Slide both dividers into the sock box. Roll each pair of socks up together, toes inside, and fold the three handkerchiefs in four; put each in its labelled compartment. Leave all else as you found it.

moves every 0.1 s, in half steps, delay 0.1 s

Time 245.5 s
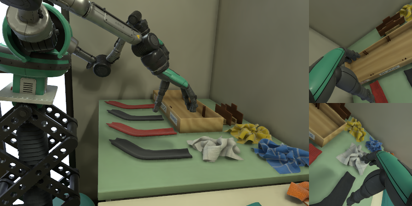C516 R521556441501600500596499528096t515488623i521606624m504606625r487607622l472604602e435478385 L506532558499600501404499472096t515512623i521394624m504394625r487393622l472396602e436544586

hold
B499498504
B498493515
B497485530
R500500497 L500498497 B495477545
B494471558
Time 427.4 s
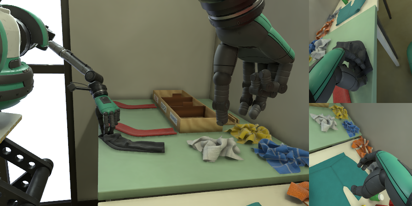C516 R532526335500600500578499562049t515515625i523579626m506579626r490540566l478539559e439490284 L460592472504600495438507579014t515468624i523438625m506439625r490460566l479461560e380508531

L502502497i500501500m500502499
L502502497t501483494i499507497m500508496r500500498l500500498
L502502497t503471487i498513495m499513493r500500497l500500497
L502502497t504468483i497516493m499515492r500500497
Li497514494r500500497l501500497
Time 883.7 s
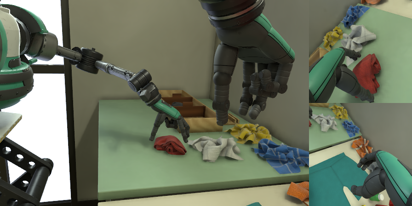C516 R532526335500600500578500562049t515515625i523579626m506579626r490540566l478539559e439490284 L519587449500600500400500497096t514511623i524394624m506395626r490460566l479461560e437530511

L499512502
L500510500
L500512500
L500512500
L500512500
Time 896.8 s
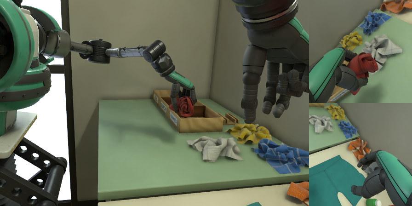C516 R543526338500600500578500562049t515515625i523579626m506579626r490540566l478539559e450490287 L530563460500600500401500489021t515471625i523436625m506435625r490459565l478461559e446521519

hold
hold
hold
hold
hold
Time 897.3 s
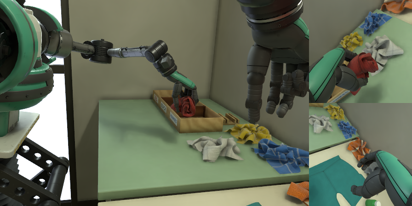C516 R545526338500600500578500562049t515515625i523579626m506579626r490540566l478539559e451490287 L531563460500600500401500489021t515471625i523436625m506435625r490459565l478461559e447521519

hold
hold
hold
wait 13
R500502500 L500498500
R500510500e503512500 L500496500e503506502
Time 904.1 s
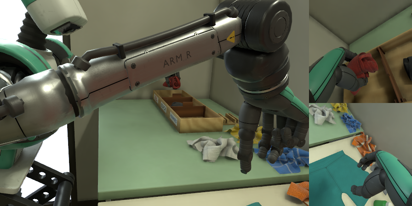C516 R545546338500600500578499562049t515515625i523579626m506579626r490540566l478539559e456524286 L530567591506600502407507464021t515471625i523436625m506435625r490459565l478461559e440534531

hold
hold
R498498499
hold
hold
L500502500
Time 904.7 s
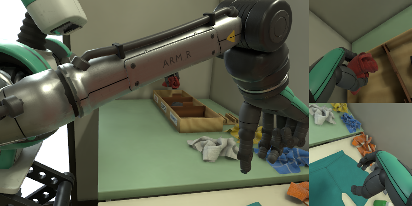C516 R545546338500600500578499562049t515515625i523579626m506579626r490540566l478539559e456524286 L530567595507600503407507463021t515471625i523436625m506435625r490459565l478461559e444532529

L498506499
L498510499499500502500
L500512500
L500512500
L500512500
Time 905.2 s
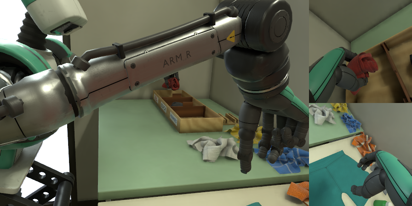C516 R545546338500600500578499562049t515515625i523579626m506579626r490540566l478539559e456524286 L530569595506600502407506463021t515471625i523436625m506435625r490459565l478461559e445533529

L500510500
L500510500
L500512500
L498512499
L498512499499500502500
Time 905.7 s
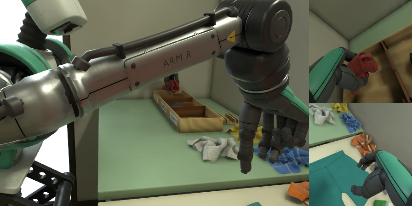C516 R545546338500600500578499562049t515515625i523579626m506579626r490540566l478539559e456524286 L530572595506600502407506463021t515471625i523436625m506435625r490459565l478461559e444534529

L500512500
L500512500
L500512500
L499512502
L500512500
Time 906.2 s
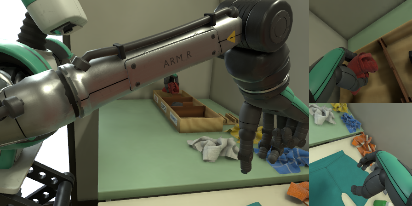C516 R545546338500600500578499562049t515515625i523579626m506579626r490540566l478539559e456524286 L530576595505600502407505463021t515471625i523436625m506435625r490459565l478461559e445535529

L500512500
L498510499
L498510499499500502500
L500512500
L500512500
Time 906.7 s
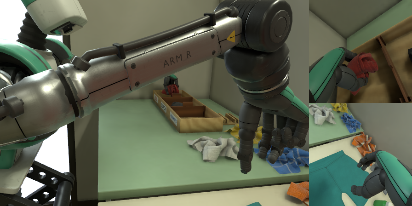C516 R544545338500600500578499562049t515515625i523579626m506579626r490540566l478539559e456524286 L530579595504600501407505463021t515471625i523436625m506435625r490459565l478461559e445536529

L500512500
L500510500
L500512500
L500512500502500501500
L500512500
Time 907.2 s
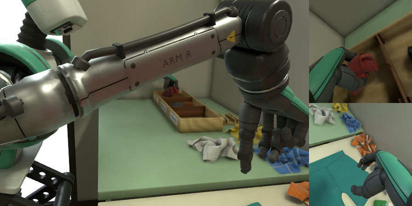C516 R545546338500600500578499562049t515515625i523579626m506579626r490540566l478539559e456524286 L530582595504600501407504463021t515471625i523436625m506435625r490459565l478461559e446537528

L500510500499500502500
L498510499
L501510498
L499512502
L499512502
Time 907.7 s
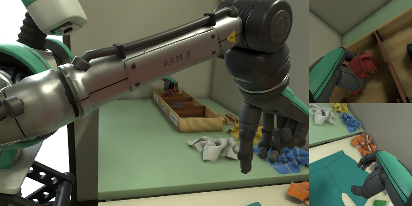C516 R545546338500600500578499562049t515515625i523579626m506579626r490540566l478539559e456524286 L530585595503600501407503463021t515471625i523436625m506435625r490459565l478461559e447538527

L498512499
L501512498
L500512500
L500510500
L498512499
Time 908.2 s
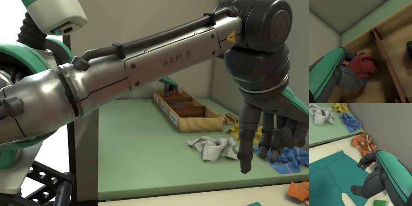C516 R545546338500600500578499562049t515515625i523579626m506579626r490540566l478539559e456524286 L530588595503600501407503463021t515471625i523436625m506435625r490459565l478461559e448539527

L500512500
hold
L500504500
hold
hold
hold
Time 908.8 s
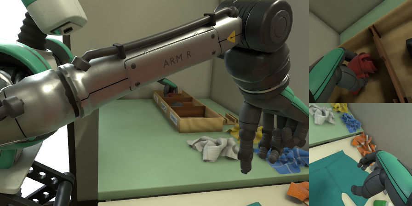C516 R545546338500600500578499562049t515515625i523579626m506579626r490540566l478539559e456524286 L530590595503600501407503463021t515471625i523436625m506435625r490459565l478461559e448540526

hold
Lt500501500i500498500m500499500r500500501
Lt500503500i500497500m500497500
Lt500504500i500496500m500497500
Lm500498500
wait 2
Lt500499500i500501500
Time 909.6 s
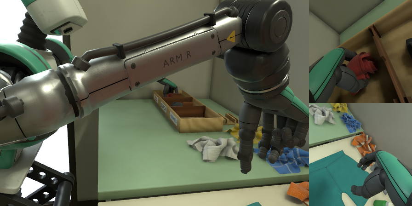C516 R545546338500600500578499562049t515515625i523579626m506579626r490540566l478539559e456524286 L530590595503600501407503463029t515475625i523431625m506432625r490459566l478461559e448540526

Lt500502500i500498500m500497500
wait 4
Lm500501500
Lt500503500i500497500m500497500
hold
Lm500498500
Lt500500499i500501500m500501500
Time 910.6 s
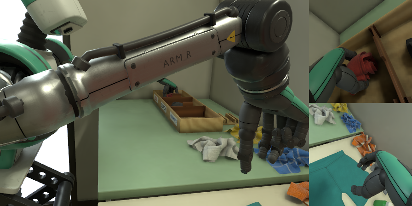C516 R545546338500600500578499562049t515515625i523579626m506579626r490540566l478539559e456524286 L530590595503600501407503463037t515479625i523427625m506426625r490459566l478461559e448540526

Lt500503500i500497500m500497500
Lm500497500
hold
Lt501500500i500501500m500501500
Lt500504500i500497500m500497500
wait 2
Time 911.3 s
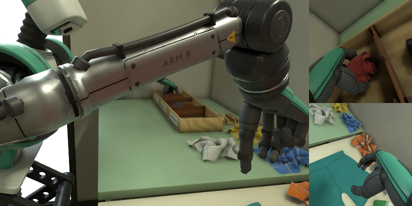C516 R545546338500600500578499562049t515515625i523579626m506579626r490540566l478539559e456524286 L530590595503600501407503463044t515483625i524424625m506424625r490459566l478461559e448540526

Lt500500499i500501500m500501500
Lt500503500i500497500m500497500
hold
hold
Lt501500500i500499500m500499500
Lt501503500i500497500m500497500
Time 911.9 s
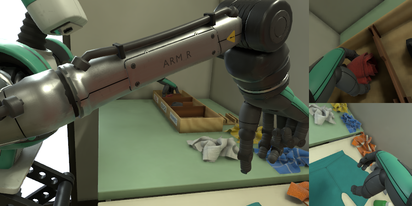C516 R545546338500600500578499562049t515515625i523579626m506579626r490540566l478539559e456524286 L530590595503600501407503463055t514488625i524418625m506418626r490459566l478461559e448540526

hold
hold
Lt500501500
Lt500503500i500497500m500497500
hold
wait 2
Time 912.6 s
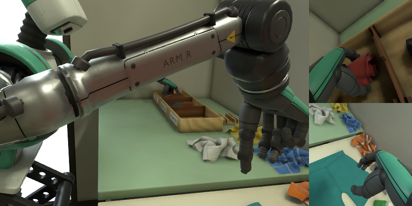C516 R545546338500600500578499562049t515515625i523579626m506579626r490540566l478539559e456524286 L530590595503600501407503463065t515493625i524413625m507413625r490459566l478461559e448540526

Lt500503500i500497500m500497500
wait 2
Lt500502500
Lt500504500i500497500m500497500
Lt500503500
hold
Lt500502500i500498500m500498500
Lt500503500i500497500m500497500
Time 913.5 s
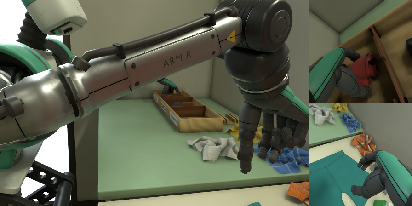C516 R545546338500600500578499562049t515515625i523579626m506579626r490540566l478539559e456524286 L530590595503600501407503463078t515500625i524407626m507407625r490459566l478461559e448540526

Lt500502500i500498500m500498500
L500492500t500503500i500497500m500497500
L500480500t500501500i500498500
L500470500t500503500i500497500m500497500
L498468499i500499500
L498470499t500503500i500498500m500498500
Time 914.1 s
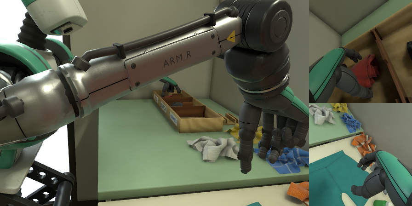C516 R545546338500600500578499562049t515515625i523579626m506579626r490540566l478539559e456524286 L530586595503600501407504463086t515504625i524402626m507403626r490459566l478461559e448539527

L499472502t500501500i499500500m499500500
L497464500t500497500i500501500m499501500
L496454495t500492501i500504501m500504500r500500498l501500499
L492446494t500499500i501500500m501500500r500500501l501500501e478480513
L492446494t500498500i500502500m500502500r500501500l501500500e482478511
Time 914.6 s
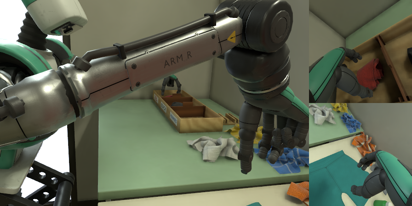C516 R545546338500600500578499562049t515515625i523579626m506579626r490540566l478539559e456524286 L529577594503600501407504463082t515501625i524404626m506404626r490459565l479461559e446536528

L492444494t500501499i500500499r500500501l500500501
L493446492i500499500
L495458494t500495501i500502501m500504500r500500499l500500499
L497478498t500499500i500502500m500501500r499500500l500501500
Lt500495501i500504500m500502500r500500499l500500499
